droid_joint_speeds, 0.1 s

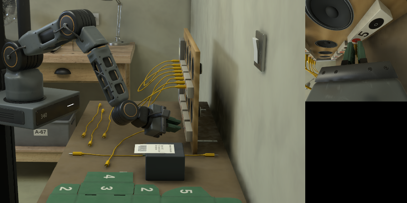R joints 12 59 90 107 58 85, 660 33 67, 64 70 -34, 26 -60 -75, 11. Torso joints 504. Base. Camera 1282 -1488 568, -41 88 -25, 91 42 1

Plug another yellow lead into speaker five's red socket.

[-0.02, 0.04, -0.06, 0.00, -0.02, 0.03, 1.00, 0.000, 0.000, 0.000, 0.00]
